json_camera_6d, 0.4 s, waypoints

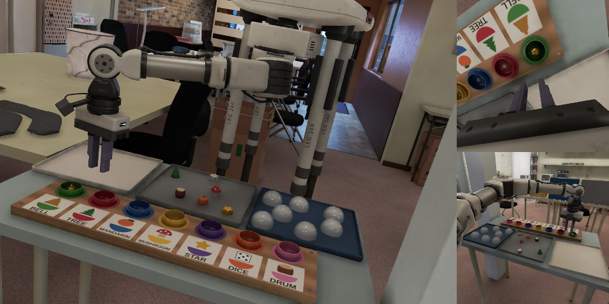R -283 27 822, -17 93 31, -88 -29 38, 23. Base. Camera 411, 17 -93 -32
{"arm": {"position": [-0.283, 0.027, 0.822], "rotation": [-0.448, 0.205, -0.870, -0.877, -0.291, 0.382], "gripper": 0.023}, "base": [0.000, 0.000, 0.000]}

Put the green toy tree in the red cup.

{"arm": {"position": [-0.177, 0.009, 0.933], "rotation": [-0.449, 0.211, -0.868, -0.877, -0.292, 0.382], "gripper": 0.023}, "base": [0.000, 0.000, 0.000]}
